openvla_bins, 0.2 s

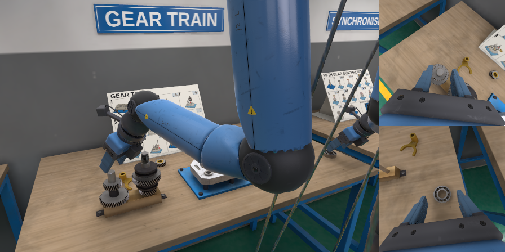R 603 83 1008, -23 56 80, 92 -15 37, 72. L -213 101 684, -51 65 57, 51 -31 81, 44. Base. Camera 493, -1 -94 -35

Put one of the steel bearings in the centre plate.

127 123 131 128 126 127 195 128 128 128 128 128 128 121 128 128 128
